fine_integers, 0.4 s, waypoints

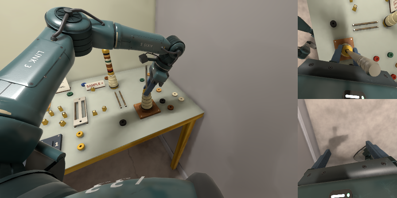R -32 -372 320, -19 -5 -98, -81 58 13, 110. L 501 195 945, -19 42 -88, 91 42 0, 33. Base. Head 21 42. Camera 107 30 1276, 69 27 -67, 36 -93 0
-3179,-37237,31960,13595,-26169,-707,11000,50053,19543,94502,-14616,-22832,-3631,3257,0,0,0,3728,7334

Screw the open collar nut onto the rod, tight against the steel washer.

-3178,-37233,31934,13596,-26169,-708,11000,50079,19585,94499,-19138,-19816,-4750,2424,-20,-12,-1,3721,7309
